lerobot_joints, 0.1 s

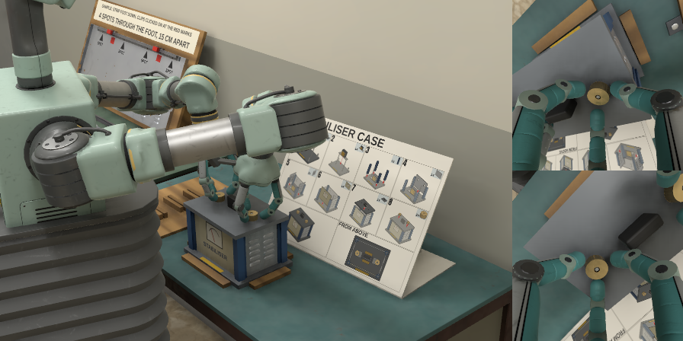R joints 101 18 -109 107 -100 72 -149, 426 10 143, -6 19 -98, 83 56 6, 33, tips 0 -24 146, 21 12 147, -21 12 147. L joints 64 40 -62 131 -144 122 148, 388 126 146, 7 -20 -98, -27 94 -21, 32, tips 0 24 147, 20 -12 147, -21 -13 147. Torso joints 378. Base. Camera -61 -1397 909, 30 86 -41, 94 -35 -3
{"right_j1.pos": 100.7, "right_j2.pos": 17.6, "right_j3.pos": -108.9, "right_j4.pos": 107.3, "right_j5.pos": -100.1, "right_j6.pos": 72.0, "right_j7.pos": -149.2, "right_grip.pos": 23, "right_thumb_x.pos": 0.0, "right_thumb_y.pos": -24.0, "right_thumb_z.pos": 146.3, "right_index_x.pos": 21.4, "right_index_y.pos": 12.2, "right_index_z.pos": 147.1, "right_middle_x.pos": -21.2, "right_middle_y.pos": 12.1, "right_middle_z.pos": 146.6, "left_j1.pos": 64.5, "left_j2.pos": 39.9, "left_j3.pos": -62.4, "left_j4.pos": 131.1, "left_j5.pos": -143.9, "left_j6.pos": 122.3, "left_j7.pos": 148.1, "left_grip.pos": 23, "left_thumb_x.pos": 0.0, "left_thumb_y.pos": 24.4, "left_thumb_z.pos": 146.7, "left_index_x.pos": 20.5, "left_index_y.pos": -11.9, "left_index_z.pos": 146.8, "left_middle_x.pos": -21.2, "left_middle_y.pos": -12.6, "left_middle_z.pos": 146.7, "t1.pos": 378.5, "forward.pos": 0.0, "left.pos": 0.0, "turn_left.pos": 0.0}

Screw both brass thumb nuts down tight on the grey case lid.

{"right_j1.pos": 100.9, "right_j2.pos": 17.3, "right_j3.pos": -109.5, "right_j4.pos": 107.0, "right_j5.pos": -99.5, "right_j6.pos": 71.5, "right_j7.pos": -159.7, "right_grip.pos": 23, "right_thumb_x.pos": 0.0, "right_thumb_y.pos": -23.7, "right_thumb_z.pos": 146.2, "right_index_x.pos": 21.6, "right_index_y.pos": 12.3, "right_index_z.pos": 147.1, "right_middle_x.pos": -20.9, "right_middle_y.pos": 12.2, "right_middle_z.pos": 146.3, "left_j1.pos": 63.0, "left_j2.pos": 39.3, "left_j3.pos": -60.9, "left_j4.pos": 131.4, "left_j5.pos": -146.1, "left_j6.pos": 124.4, "left_j7.pos": 156.7, "left_grip.pos": 23, "left_thumb_x.pos": 0.0, "left_thumb_y.pos": 25.1, "left_thumb_z.pos": 146.8, "left_index_x.pos": 20.7, "left_index_y.pos": -12.1, "left_index_z.pos": 147.0, "left_middle_x.pos": -21.0, "left_middle_y.pos": -12.4, "left_middle_z.pos": 146.6, "t1.pos": 378.5, "forward.pos": 0.0, "left.pos": 0.0, "turn_left.pos": 0.0}
